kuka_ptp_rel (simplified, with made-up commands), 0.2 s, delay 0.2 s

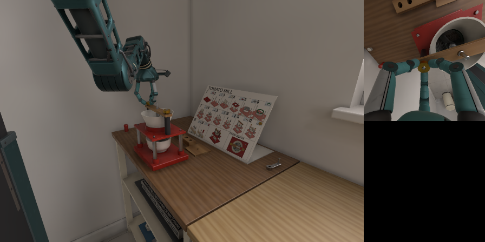R joints -71 31 85 -10 -77 -166, 272 489 233, 0 0 -100, -56 -83 0, 23, tips 0 -21 151, 16 9 150, -17 10 151. Torso joints 800. Base. Camera 166 -354 420, 28 91 -32, 95 -30 -1

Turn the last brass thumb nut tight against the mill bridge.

PTP_REL {A1 -2.93, A2 2.59, A3 -4.57, A4 -14.39, A5 -5.91, A6 22.19}
GRIP(17.6)
SET_thumb({thumb_x 0.0, thumb_y 23.5, thumb_z -16.9})
SET_index({index_x -25.4, index_y -14.6, index_z -27.1})
SET_middle({middle_x 23.9, middle_y -15.0, middle_z -26.9})
